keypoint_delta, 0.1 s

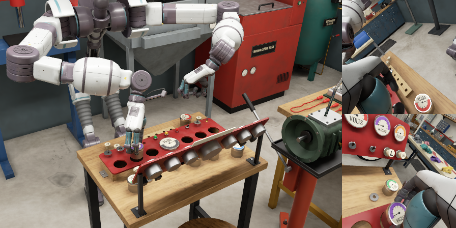R -113 878 1221, -1 100 -2, -25 -2 -97, 50, tips 22 22 153, 34 93 155, 9 92 154. L 121 825 1522, -1 100 -1, 95 1 32, 16, tips 24 -33 134, 26 -83 135, 9 -54 93. Base. Camera 1806, 1 51 86, 100 -3 0

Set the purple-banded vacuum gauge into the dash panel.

R497501498501499488506501517t502517497i499491499m500493499 L500500500t500500499i500500500m500500500 B500500500
